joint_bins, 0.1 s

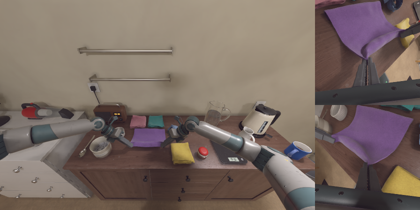R joints 52 36 -65 106 77 -65 39, 564 -38 177, 4 58 -81, 35 -77 -54, 3. L joints 74 54 -97 105 101 -46 19, 564 182 177, 3 -58 -81, -35 -77 53, 5. Torso joints 752. Base. Head 0 35. Camera 144 1 802, 82 0 -58, 0 -100 0

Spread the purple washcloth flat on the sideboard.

126 129 127 131 127 128 130 8 129 129 123 131 127 131 130 9 127 128 128 128 128 128
